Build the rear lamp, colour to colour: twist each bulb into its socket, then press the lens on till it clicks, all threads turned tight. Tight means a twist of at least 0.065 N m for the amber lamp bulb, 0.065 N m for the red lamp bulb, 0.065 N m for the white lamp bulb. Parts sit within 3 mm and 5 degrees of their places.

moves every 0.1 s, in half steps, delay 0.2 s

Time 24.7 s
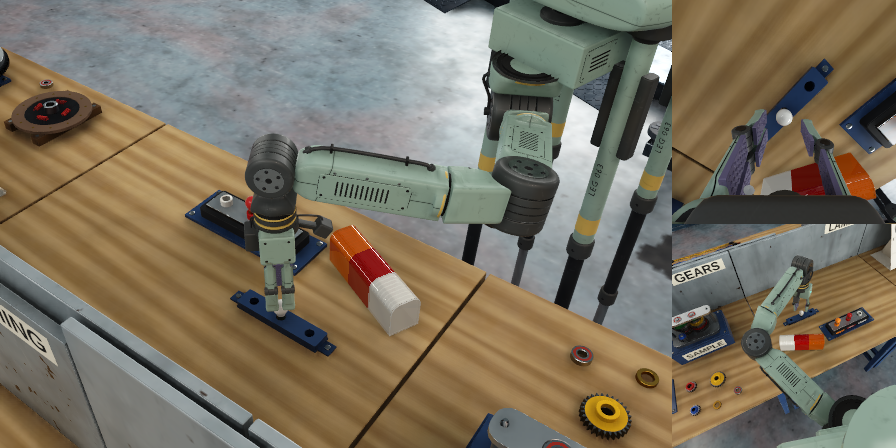C541 R479703450500600500487500599044e568657454

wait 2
R500512500501500498493
R502526501
R502540501
R500544500
R500534500e504508498
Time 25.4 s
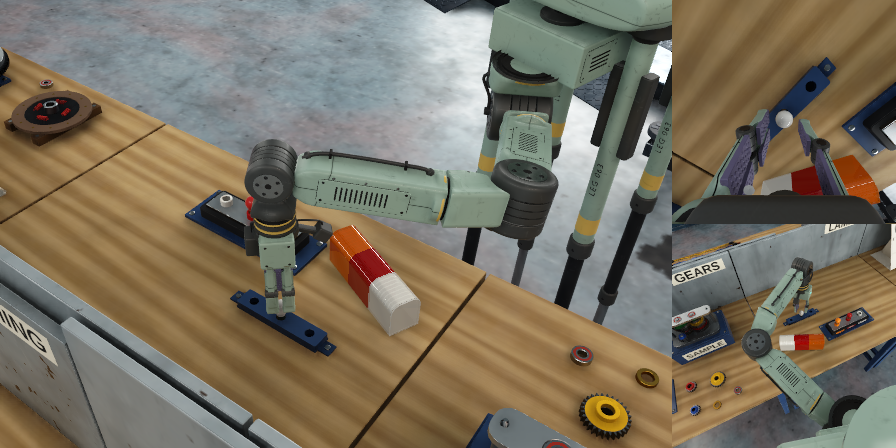C541 R479707450500600500487500599036e568658454

R500524500e501506498
R500510500
hold
hold
R500500500500500500485
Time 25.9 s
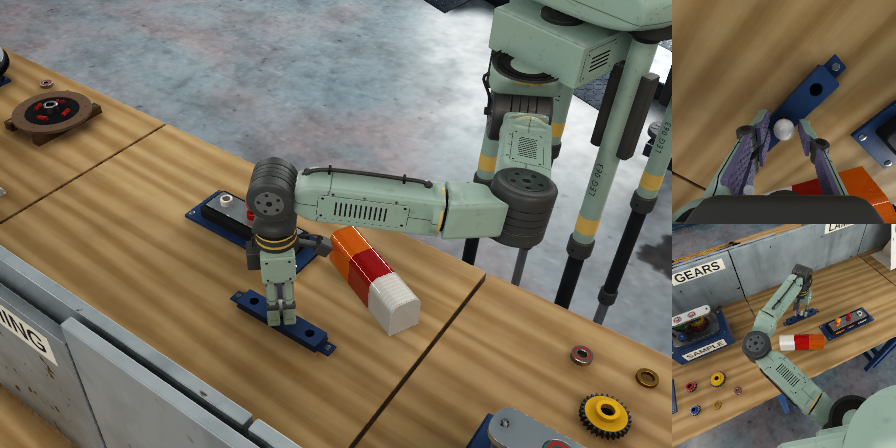C541 R479713450500600500487500599037e568661453

hold
hold
hold
hold
hold
R500482500
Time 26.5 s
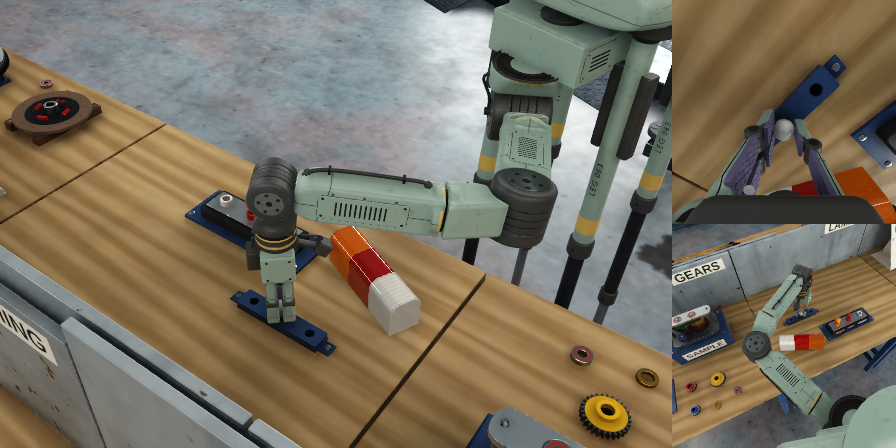C541 R479713450500600500487500599024e568661453

R499460502500498500500
R497430508500488500500
R492414517500476500500e489448514
R482414541500468500500
R470426567498464499500
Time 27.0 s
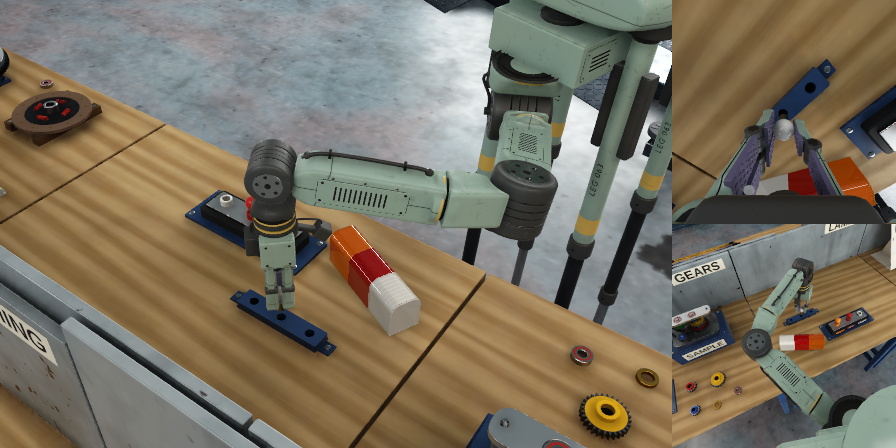C541 R478703451500600500482500598023e568658454

R460458585500466500500
R455482594500466500500e450478523
R453496600500466500500e446484525
R452498604500464500500e443482530
R452500604500464500500e442486531
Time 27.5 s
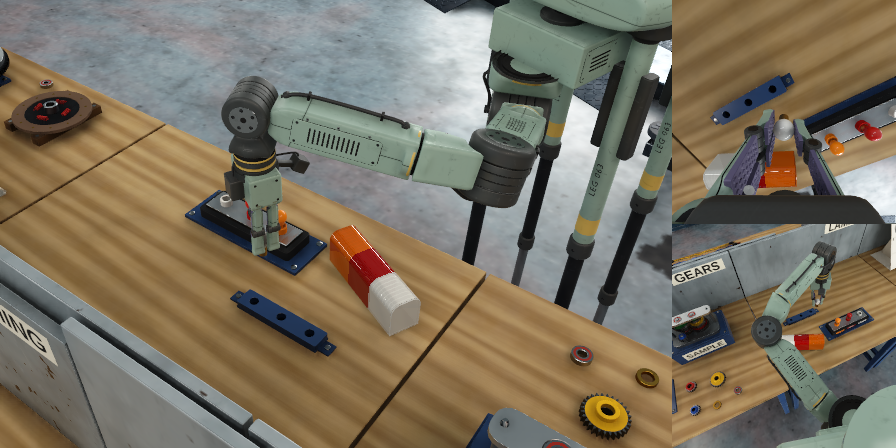C541 R469691470500600500453500588023e559648459

R452502604502464501500e441484536
R452500601502464501500
R455500601500464500500
R454502598500466500500
R457506595502468501500e443492547
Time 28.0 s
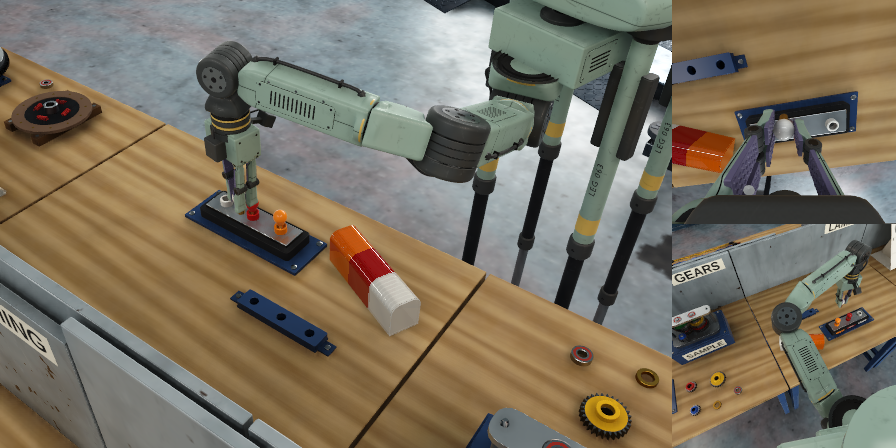C541 R457690497501600500427501569023e543644468

R464520578502470501500
R473532557499476502500
R485536531499486502500
R493528512
R500516503502500501500
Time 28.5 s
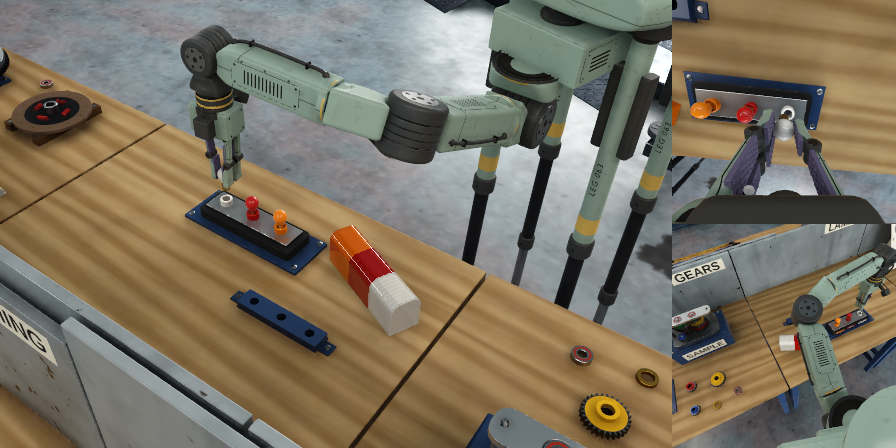C541 R448695517501600499412501548023e529644479

hold
R500500500
hold
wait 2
R500506500
R500514500
